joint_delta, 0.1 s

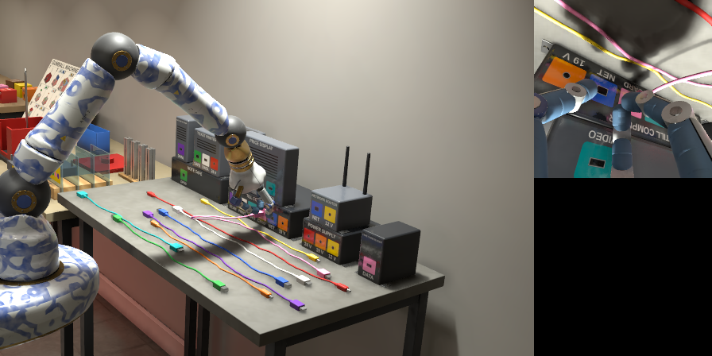R joints 16 28 8 101 23 25 -123, 640 -40 65, 49 15 -86, -11 99 11, 17, tips 0 -36 146, 7 3 146, -6 2 145. Torso joints 414. Base. Camera -424 -1420 653, 59 75 -28, 80 -60 6

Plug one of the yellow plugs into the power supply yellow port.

R636531565463572566385496t500500500i496499498m503500499 B500500500
